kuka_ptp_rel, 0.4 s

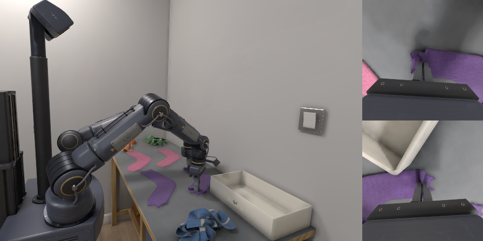R joints -13 55 -6 71 -17 59 67, 583 -120 777, -1 0 -100, -74 -67 0, 4. L joints -7 69 1 42 -24 70 22, 681 131 777, 7 1 -100, 12 -99 0, 3. Torso joints 409. Base. Camera 94 -906 1231, 44 89 -14, 90 -44 4

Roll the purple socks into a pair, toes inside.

R: PTP_REL {A1 -1.54, A2 -3.92, A3 0.02, A4 -1.11, A5 0.62, A6 4.80, A7 0.07}
R: GRIP(4.4)
L: PTP_REL {A1 -1.40, A2 -2.68, A3 0.13, A4 -2.39, A5 0.59, A6 5.31, A7 -0.66}
L: GRIP(4.1)
